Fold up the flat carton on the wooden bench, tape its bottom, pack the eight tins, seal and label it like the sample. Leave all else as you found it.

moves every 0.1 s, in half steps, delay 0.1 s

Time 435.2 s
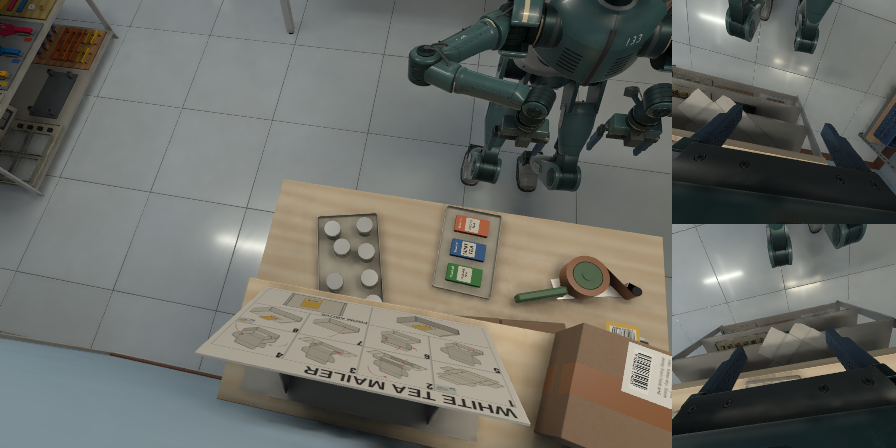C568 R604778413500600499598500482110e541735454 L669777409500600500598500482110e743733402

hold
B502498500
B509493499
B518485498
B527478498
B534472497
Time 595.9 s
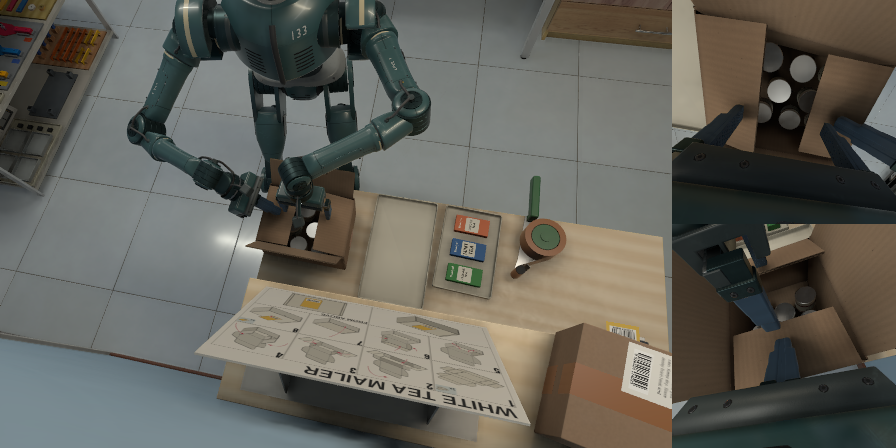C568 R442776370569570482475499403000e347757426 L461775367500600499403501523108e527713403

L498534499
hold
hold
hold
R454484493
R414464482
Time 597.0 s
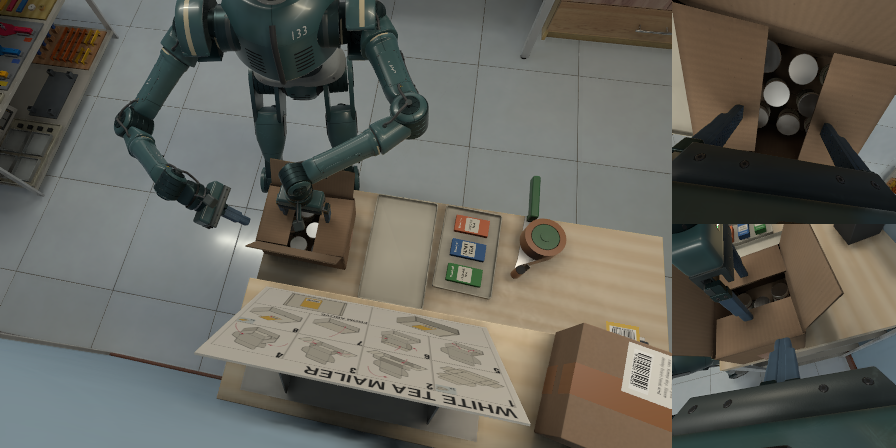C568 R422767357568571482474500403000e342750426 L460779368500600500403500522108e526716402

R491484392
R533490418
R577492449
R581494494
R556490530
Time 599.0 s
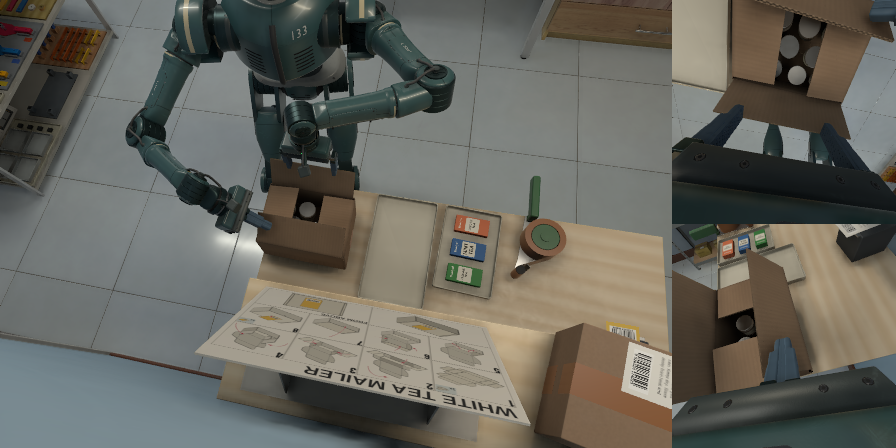C568 R439765355569570481474500404000e352749418 L467752392500600499403500523108e540701410

L512576532
L498564485
L489530451
L483504433
L483498427
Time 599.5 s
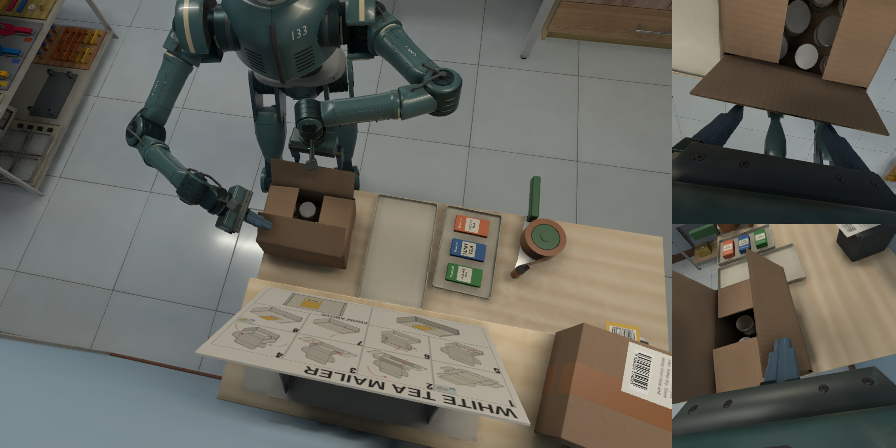C568 R439765355569570481474500403000e352749418 L469763397500600500403500523108e543707410

L483504427e471496486
R504510501 L483516427e471502486
R505516505 L485534434498498501500
R504526514 L486550438
R508542525 L489562449
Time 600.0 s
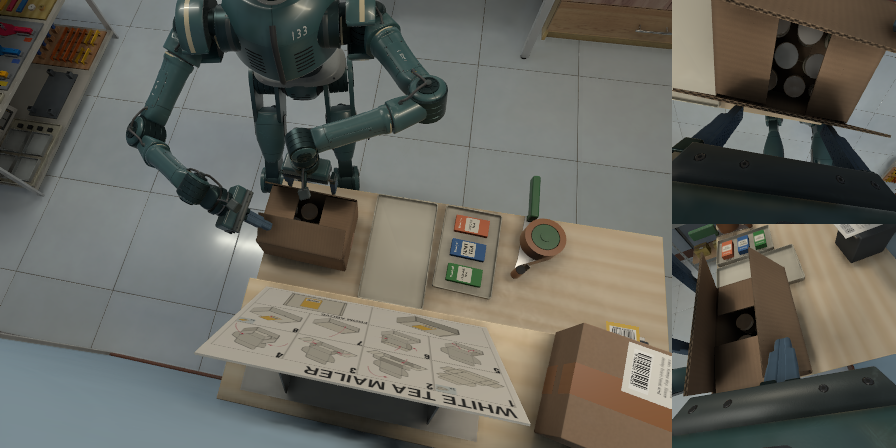C568 R439765355569570481474500404000e352749418 L465766380500600501403500524108e535708406

R511558534 L493566457
R511556534 L496556463
R508536529 L497534472
R501494513 L496494491
R493456496 L500460500
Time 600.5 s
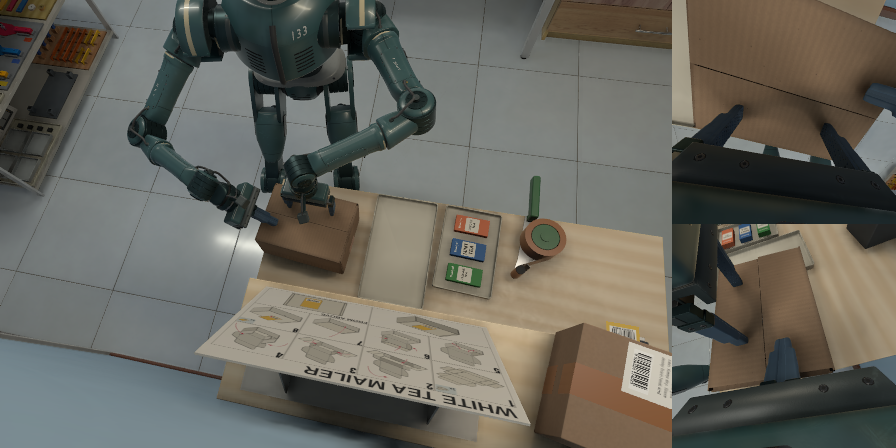C568 R441774362569570481474499404000e350754423 L463778372501600501403500523108e530714404

R484412483 L503414511
R480392482 L505390520
R487420488 L502420515
R495468495
L500498500
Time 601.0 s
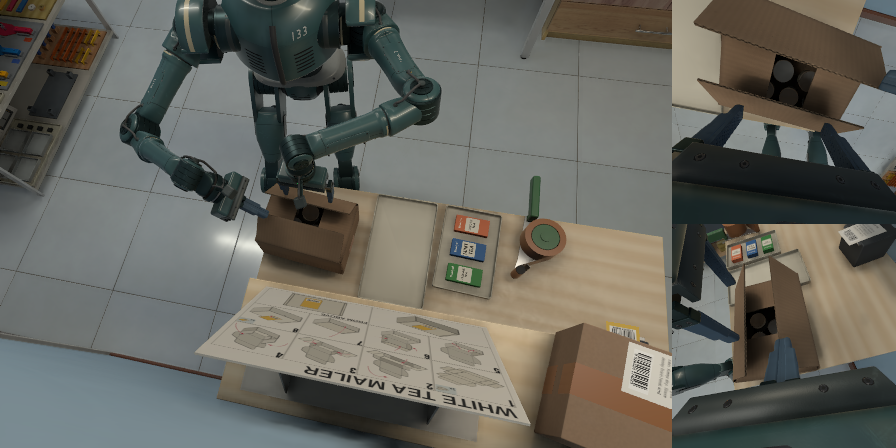C568 R438755360568571482474500403000e349746418 L464759374500600500403500522108e532706405

hold
hold
hold
L541510503504478507460
L582516504510454517460
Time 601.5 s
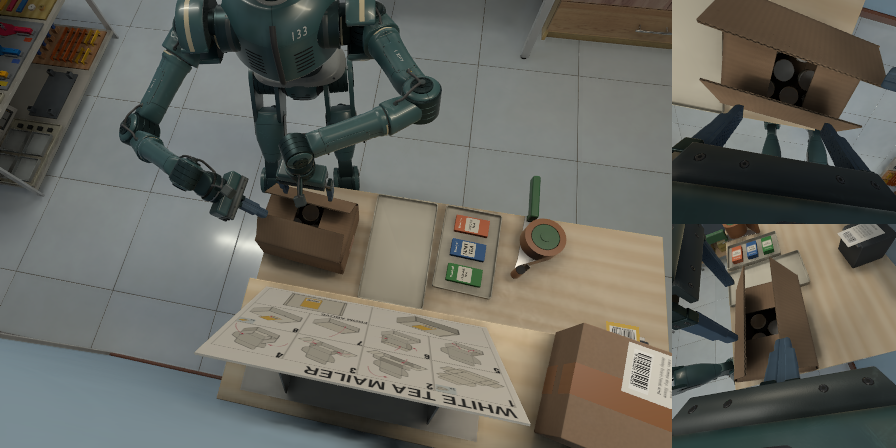C568 R438755360568571482474500403000e350745418 L464759374500600500402500522107e532706405

L605520504512440522460
L603520504513440520460
L599522503512440518500
L599520503512440518500e581516573
L601520501512440516500
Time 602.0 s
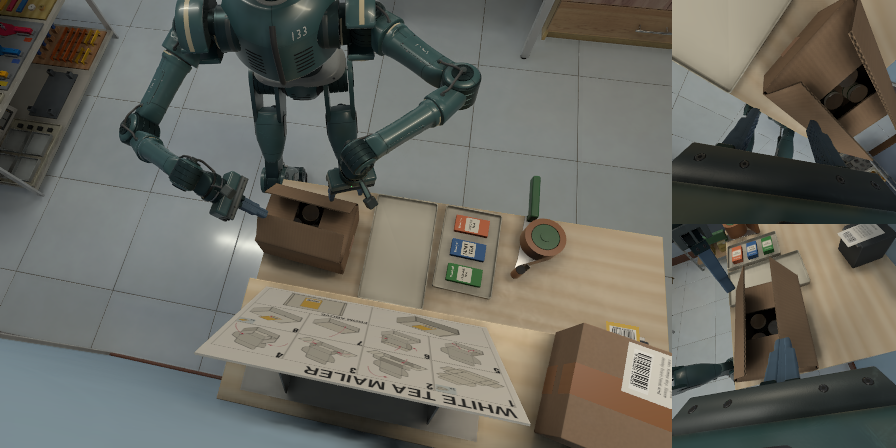C568 R438755360568571482474500403000e350745418 L490765375481598505406483469062e556713419

L601518501512442516500
L602520500512442516500
L600518499513440514500
L602518500513440514500
L602520500511440513500
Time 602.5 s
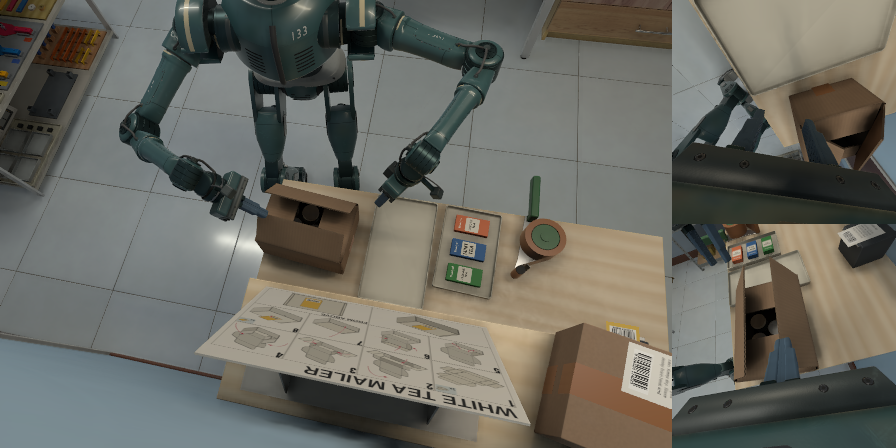C568 R438755360568571482474500403000e349745418 L517769376466594501439479424054e572717438

L604520498511440511500
L602520498511440511500
L605520496511438511500
L605520496509438511500
L607520497509438511500
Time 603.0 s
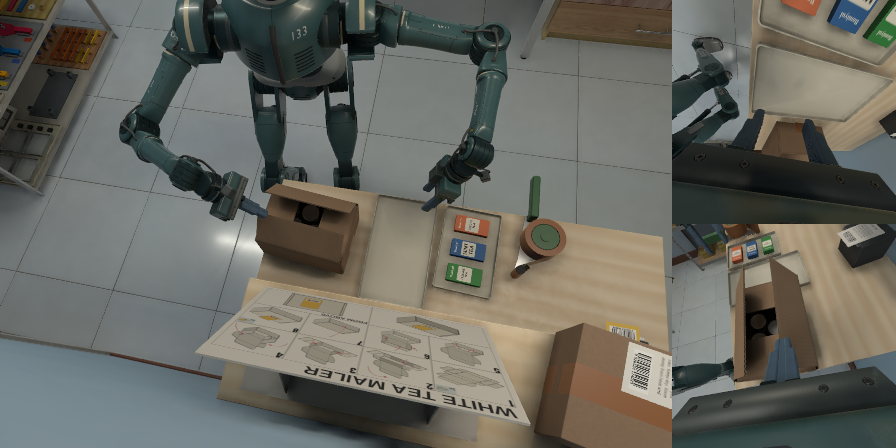C568 R438755360568571482474500403000e349745418 L544775375459590489491483402054e579720454

L607520497509440511500
L609520495508440508500
L609520497508438508500
L609520497506438508500
L611520498506438508500
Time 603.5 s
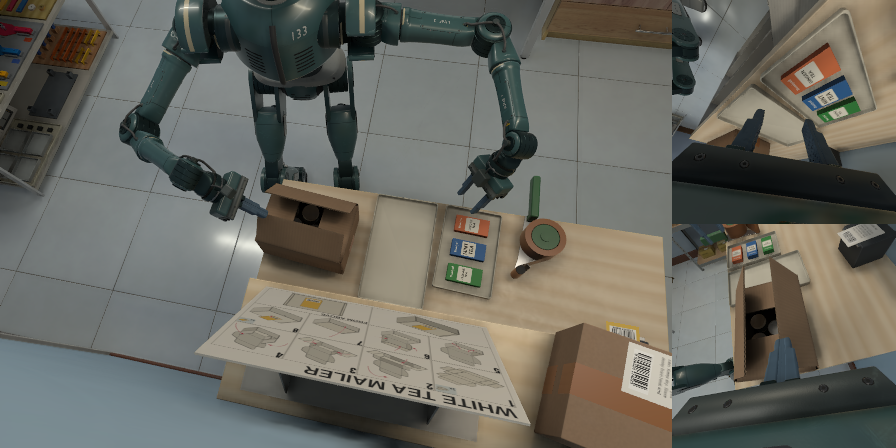C568 R438755360568571482474500403000e350745418 L572780375462588473545492411054e581721463

L611522496507438506500
L613522496505438505500
L615522497503438505500
L616520499503436505500
L615522499501436504500e498502477
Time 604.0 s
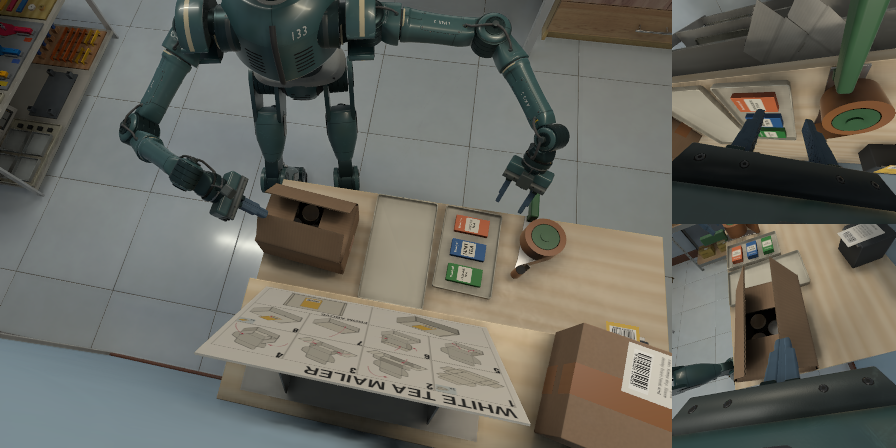C568 R438755360568571482474500403000e350745418 L601785375476588458586499449054e581722463

L609520497499442502500e495500472
L571512499500464500500
L527504499500486500500
hold
hold
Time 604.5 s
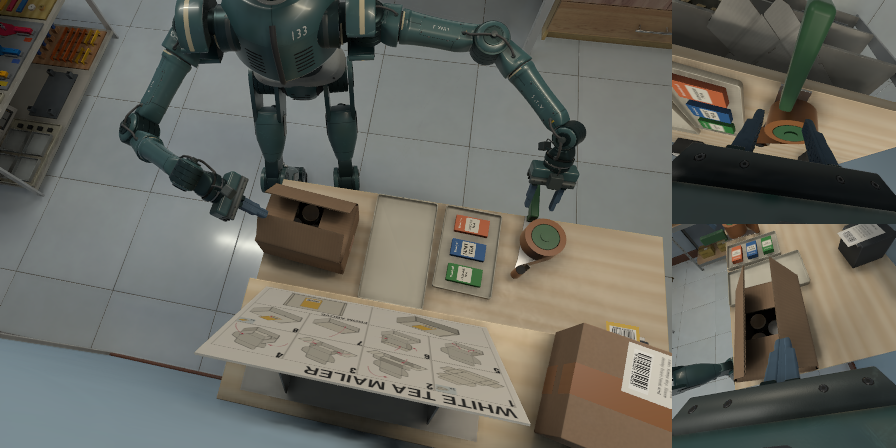C568 R438755360568571482474500403000e349745418 L619788375490587453598500480054e580722458

hold
hold
hold
L498498499
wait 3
L501528498491500502500
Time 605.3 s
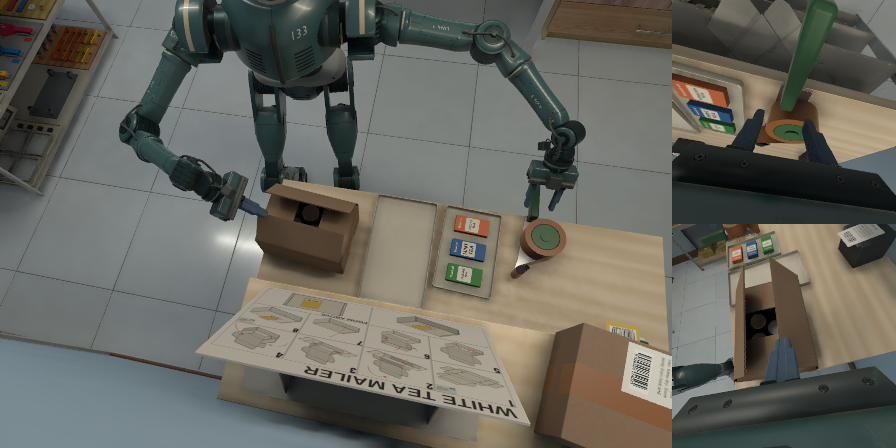C568 R438755360568571482474500403000e349745418 L619788375490587453598500480054e580722458

L503554497482500503500
L504562499485500502500
L502548499491498502486
L500536500496498501500
L500530500
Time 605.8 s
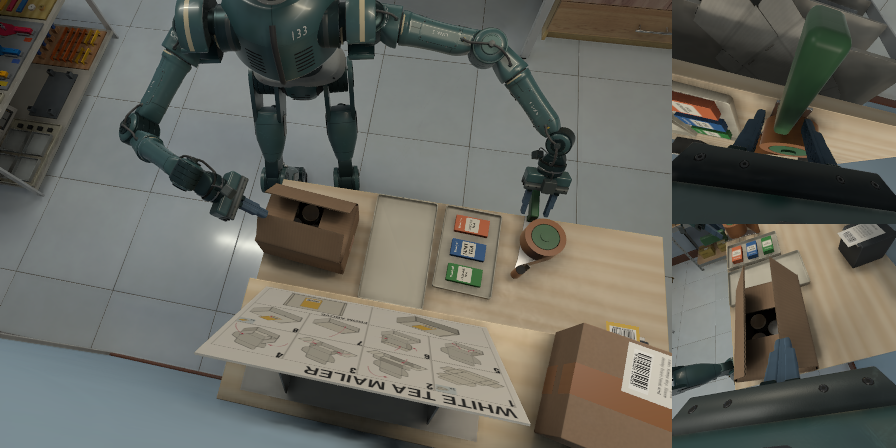C568 R438755360568571482474500403000e350745418 L619800374489582444598500480046e579726457

L500518500
hold
L500500500
L500500500500500500460
hold
hold
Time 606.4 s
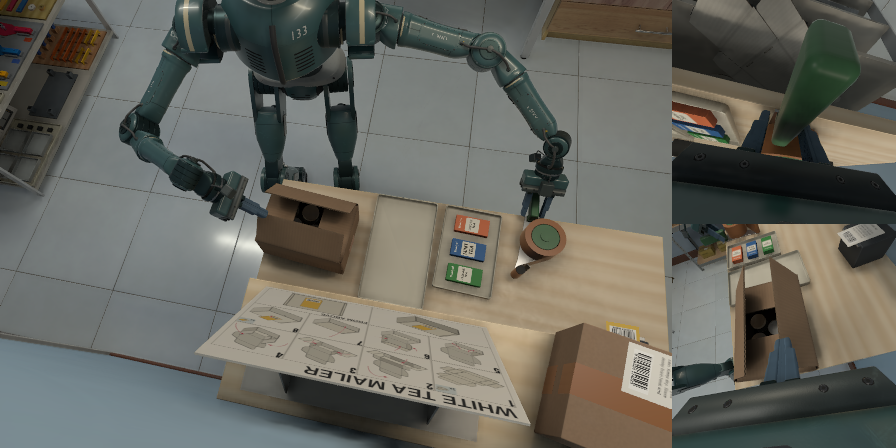C568 R438755360568571482474500403000e350745418 L619803374489582444598500480035e579728456

hold
hold
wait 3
L500490500
L500476500
L500458500
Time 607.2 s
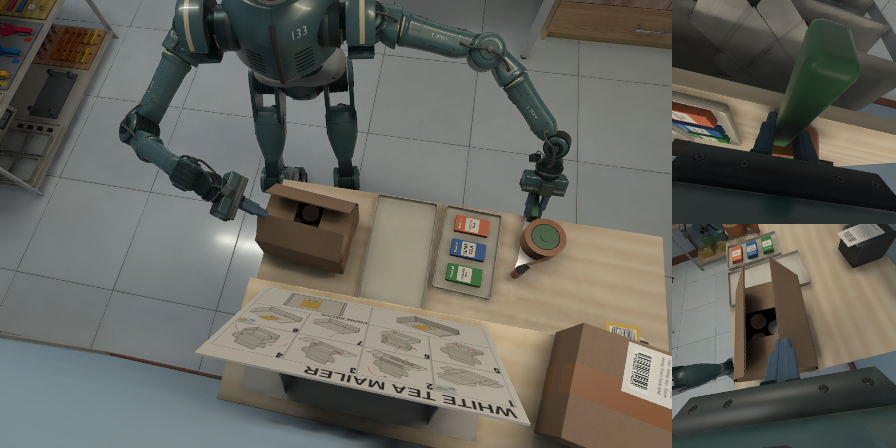C568 R438755360568571482474500403000e350745418 L619803374489582444598500480022e579728456

L500446500
L500434500496502501500
L500436500
L500456500
hold
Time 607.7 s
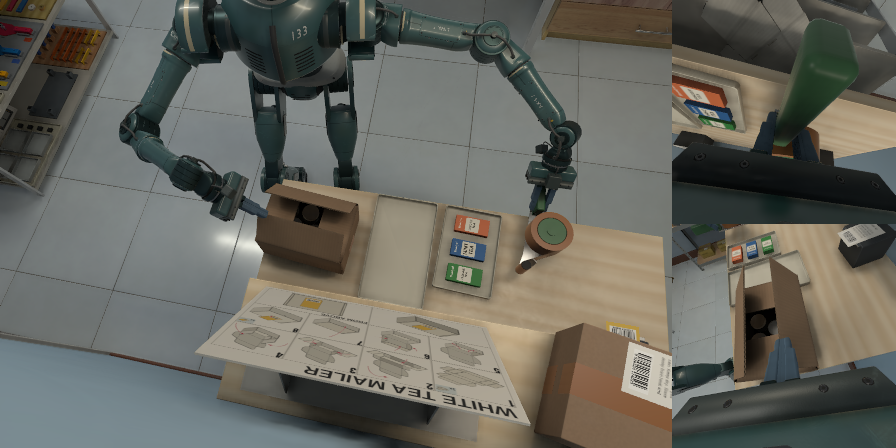C568 R438755360568571482474500403000e350745418 L619790374488582445598500479022e580723461

L498496499
hold
hold
R535482487503500497500
R570464474507500491500 L500496500496500499500
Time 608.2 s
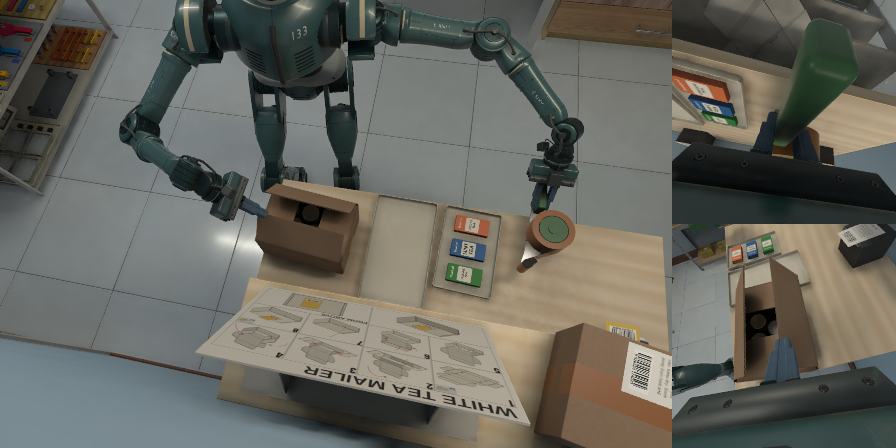C568 R438755360568571482474500403000e350745418 L619788374488582444598500480022e580723461

R590454467509498490500
R581458469509498490500
R551472481
R519490493
hold
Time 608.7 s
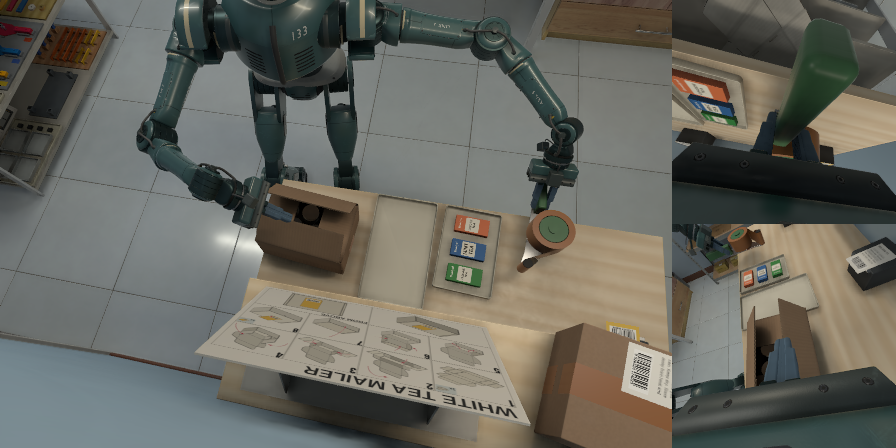C568 R456746353573567487476509403000e366740408 L619788374488582444598500480022e581723462

hold
hold
hold
B499501498
B495505491
B489512482
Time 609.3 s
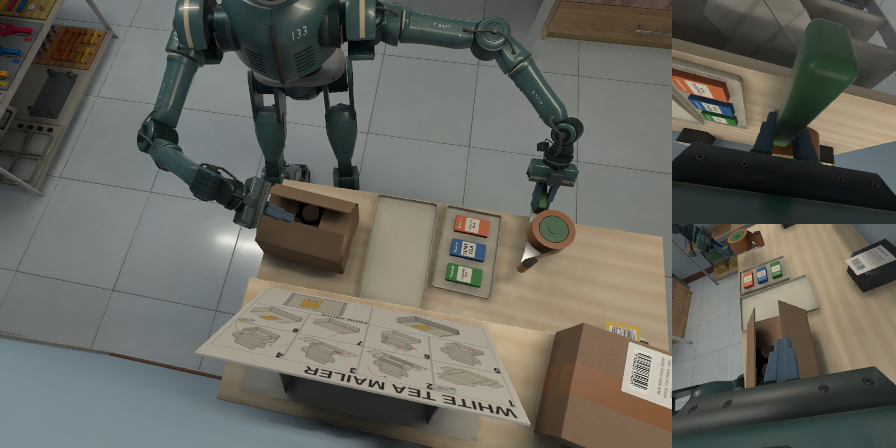C568 R456746353573567487475508403000e366740408 L619788374488582444598500479022e581723462

R501498502 B483518472
B479524463
B475529455
L500498500 B471533449
B469536444
